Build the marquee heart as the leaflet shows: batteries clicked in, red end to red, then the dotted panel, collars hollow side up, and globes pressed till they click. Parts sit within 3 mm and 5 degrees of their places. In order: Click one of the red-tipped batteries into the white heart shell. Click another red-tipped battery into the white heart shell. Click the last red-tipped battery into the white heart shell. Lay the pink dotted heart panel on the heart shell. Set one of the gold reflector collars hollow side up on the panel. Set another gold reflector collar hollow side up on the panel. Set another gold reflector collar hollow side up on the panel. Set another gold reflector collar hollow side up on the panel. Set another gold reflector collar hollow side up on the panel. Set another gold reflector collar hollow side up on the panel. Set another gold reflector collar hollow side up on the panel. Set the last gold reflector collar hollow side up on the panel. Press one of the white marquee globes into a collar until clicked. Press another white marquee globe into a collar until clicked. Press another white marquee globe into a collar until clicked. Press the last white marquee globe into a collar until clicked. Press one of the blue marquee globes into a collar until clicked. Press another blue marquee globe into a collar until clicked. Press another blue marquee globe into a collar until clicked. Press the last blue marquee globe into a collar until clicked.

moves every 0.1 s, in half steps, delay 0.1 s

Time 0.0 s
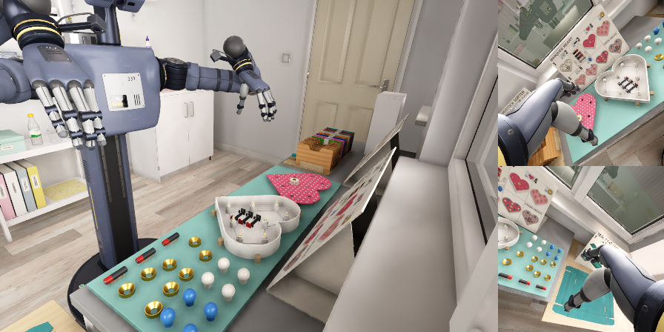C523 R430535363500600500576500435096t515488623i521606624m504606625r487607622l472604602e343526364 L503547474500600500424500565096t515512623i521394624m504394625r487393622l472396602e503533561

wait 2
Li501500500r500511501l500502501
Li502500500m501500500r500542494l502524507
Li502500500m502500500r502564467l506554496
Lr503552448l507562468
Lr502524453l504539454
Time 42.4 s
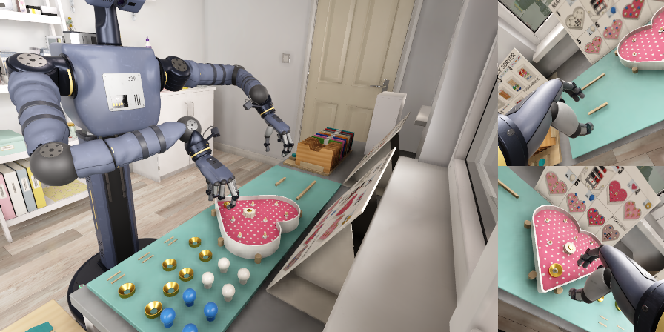C523 R481601420500600500588500453054t515512625i524581626m506582626r490540565l479539559e391560382 L528586499500600500416500554056t515489624i524418626m506418625r490460566l478461559e484527589

R452502407500474500500e406478444
R454506413500474500500
R466518436500476500500
R482528465500480500500
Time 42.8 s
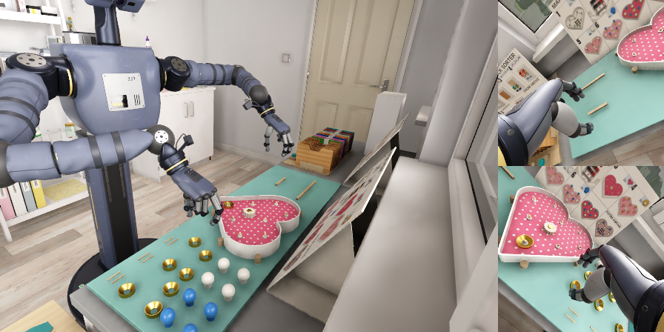C523 R470602399500600500596500473054t515512625i524581626m506582626r490541566l479539560e373556372 L528586499500600500416500554056t515489624i524418626m506418625r490460566l478461559e484527590

R493520486
hold
hold
R500500500
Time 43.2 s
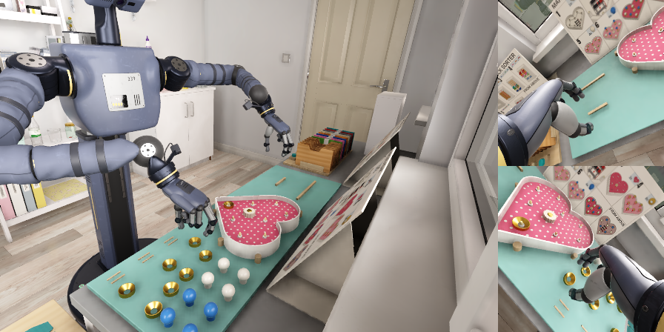C523 R469605398500600500597500478054t515512625i524581626m506582626r490541566l479539560e371557371 L528586499500600500416500554056t515489624i524418626m506418625r490460566l478461559e484527590

hold
hold
hold
R500518500500498500500t500505500i500495500m500495500
R500534500
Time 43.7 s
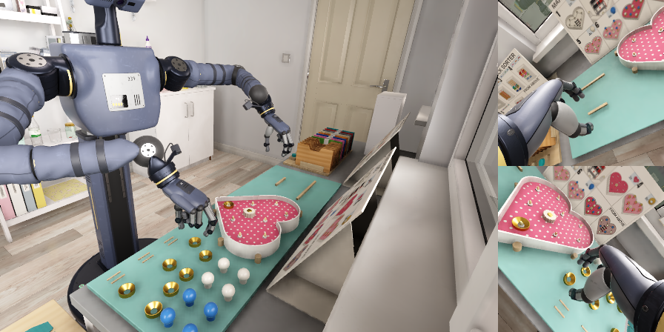C523 R469608398500600500598500479050t515514625i524579626m506579626r490541566l479539560e371557372 L528586499500600500416500554056t515489624i524418626m506418625r490460566l478461559e484527589

R500540498i500495500m500495500
R502534498502500500500t500504500i500494500m500495500
R500524500t500505500i500494500m500495500
R500514500i500494500m500495500
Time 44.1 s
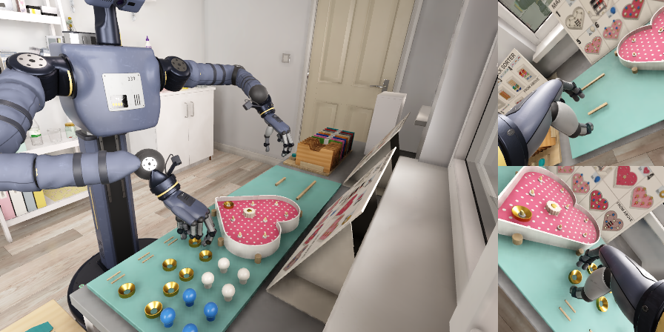C523 R470614397500600501598500479040t515518625i524572626m506574626r490541566l479539560e370561373 L528586499500600500416500554056t515489624i524418626m506418625r490460566l478461559e484527589

Rt500505500i500494500m500494500
Rt500505500i500494500m500494500
Rt500506500i500494500m500494500
Rt500506500i500494500m500494500
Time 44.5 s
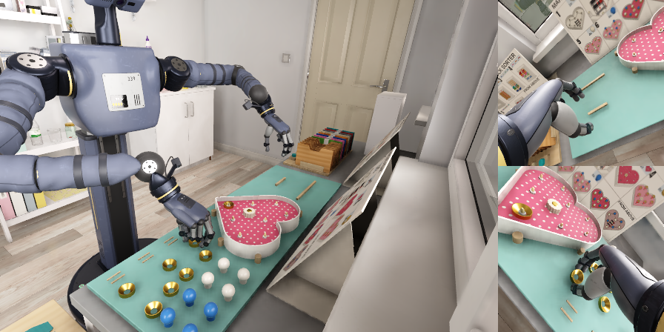C523 R470614398500600501598500479027t515523625i524565626m506566626r490541566l479539560e370561373 L528586499500600500416500554056t515489624i524418626m506418625r490460566l478461559e484527589

Rt500507500i500494500m500494500
Rt500502499i500499499m500494499
Rt500507498i499497499m500498499
Rt501512497i499495498m500497498r500500498l500500498
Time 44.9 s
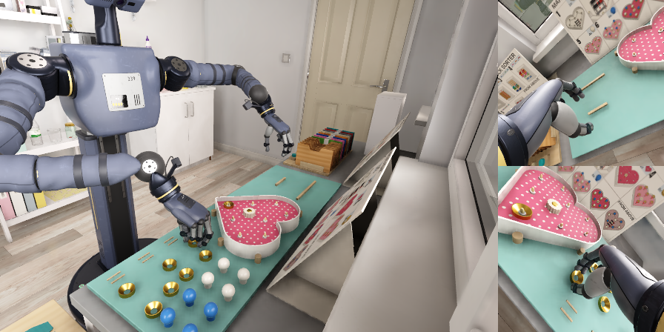C523 R470614397500600501598500479025t515523625i524563626m506563626r490541566l479539560e370561373 L528586499500600500416500554056t515489624i524418626m506418625r490460566l478461559e484527589

R500494500t501517496i499493498m500496497r500500497l501500497
R500482500t501515497m500495498
R500464500r500500497l501501497
R504452506m499494498r500500497
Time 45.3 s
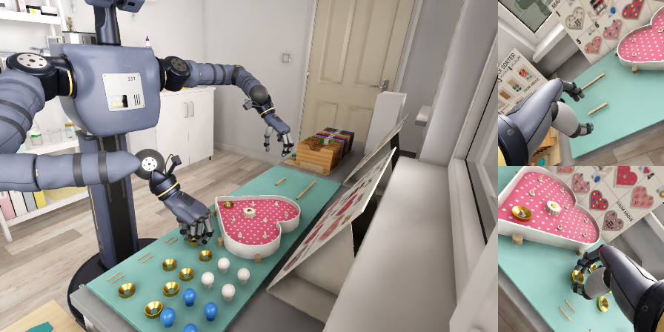C523 R470610398500600501598500479023t515525625i524563626m507564625r490540563l479539556e370559373 L528586499500600500416500554056t515489624i524418626m506418625r490460566l478461559e484527589

R522444523
R541446545r500500497l500500498e559480508
R556464560e573488519
R565488570e582500533
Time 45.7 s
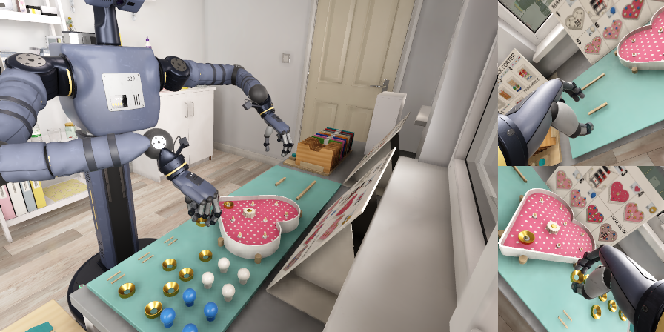C523 R479600408500600501598500479023t515525625i524563626m506564625r491540559l479540554e381556374 L528586499500600500416500554056t515489624i524418626m506418625r490460566l478461559e484527589

R567500574r499501498l500501498
R565500572
R565500572
R565498572r500501499l500501499
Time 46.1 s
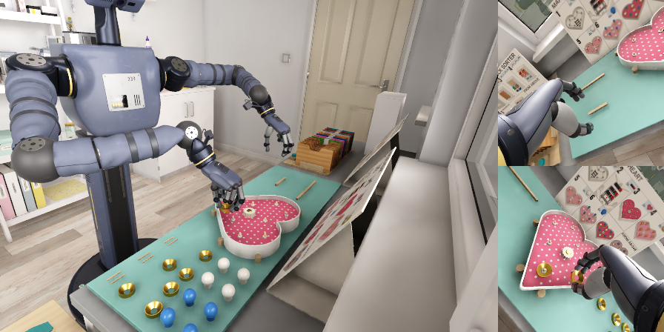C523 R494600424500600501598500479023t515525625i524563626m506564625r490541557l478541552e399558385 L528586499500600500416500554056t515489624i524418626m506418625r490460566l478461559e484527589

R565500572
R560502566e564490558
R545502551i499493498r500501499
R530504532
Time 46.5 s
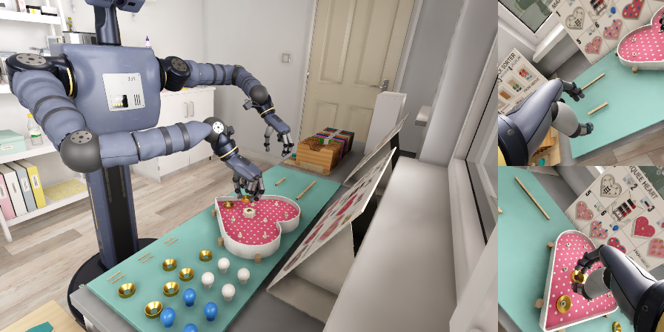C523 R505600436500600501598501479023t515525625i524563626m506564625r490542557l478542551e412556397 L529586499500600500416500554056t515489624i524418626m506418625r490460566l478461559e484527589

R515508519
R507508510
R504506504
hold
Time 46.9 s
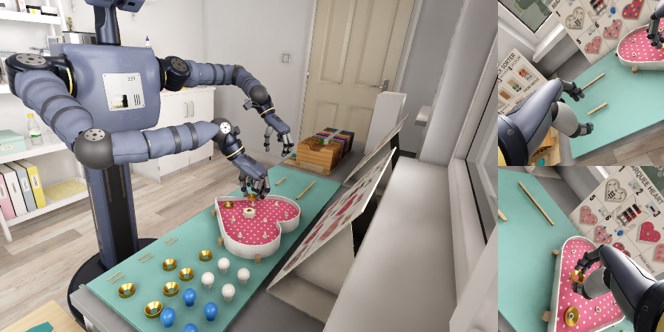C523 R507602439500600501598500479023t515525625i524563626m506564625r490543556l478542551e414557401 L528586499500600500416500554056t515489624i524418626m506418625r490460566l478461559e484527589

hold
hold
hold
R498500500
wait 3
R502512500
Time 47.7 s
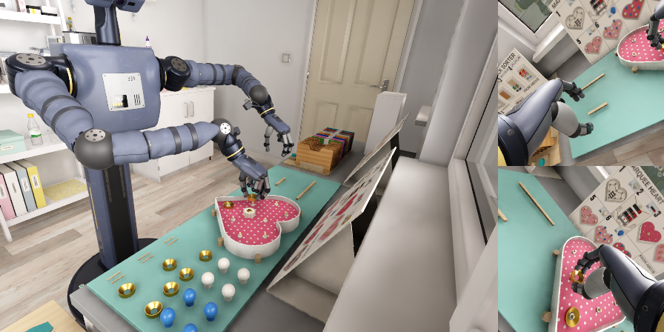C523 R507602439500600501598500479023t515525625i524563626m506564625r490543556l478542551e414557401 L528586499500600500416500554056t515489624i524418626m506418625r490460566l478461559e484527589

R504524500
R502526502
R500518500
R498514500
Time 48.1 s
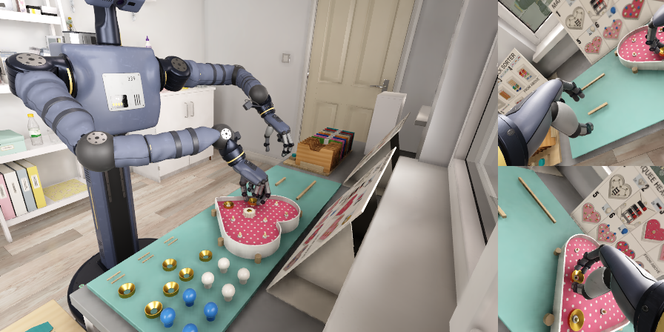C523 R508607439500600501598500479023t515525625i524563626m506564625r490543556l478542551e414559402 L528586499500600500416500554056t515489624i524418626m506418625r490460566l478461559e484527589

R500510500
R500506500
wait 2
R500502500t501507499i499496499m500497499
R500500500t501500500i500500501m500499500
R500498500t500498500i500502500m500502500
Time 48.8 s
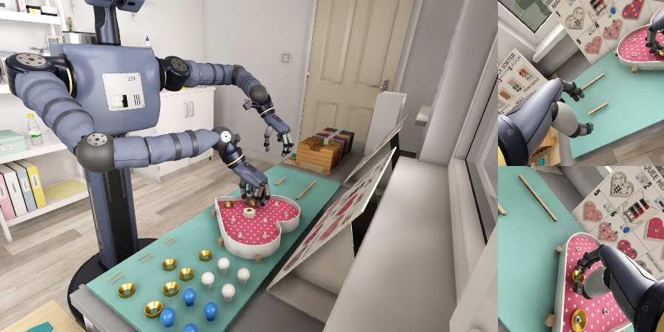C523 R508608439500600501598500479026t515523625i524564626m506565626r490543556l478542551e414560402 L528586499500600500416500554056t515489624i524418626m506418625r490460566l478461559e484527589

Rt500497500i500503500m500503500
Rt500497500i500504500m500504500
R500496500t500494500i500510500m500508500r500499502l500499501
R500488500t500488500i500516500m500514500r500497503l500500503
R498478496t500491499r500498506l500499504
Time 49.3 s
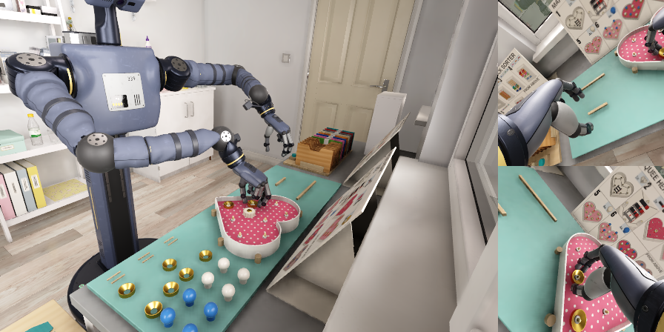C523 R508607439500600501598500479037t515519625i524571626m506571626r490542557l478541552e414559402 L528586499500600500416500554056t515489624i524418626m506418625r490460566l478461559e484527589

R487468483r500499504
R472466468t500499500r500500503l501498504
R454478443500502500500r500500502e458490445
R439492422500504502500r500500502l501499503
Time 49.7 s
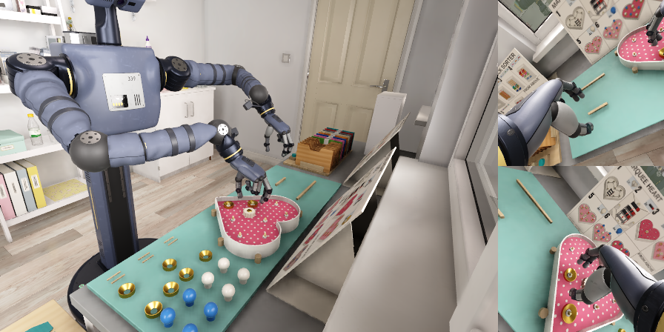C523 R502601432500600500598500478055t515512625i524582626m506581626r490540562l479539557e409557394 L528586499500600500416500554056t515489624i524418626m506418625r490460566l478461559e484527590

R430498414500506502500r500500502l500500502
R430500414500508500500r500500502
R432500414500508500500r500500502l500500501e422496445
R430500414500508502500e420490449
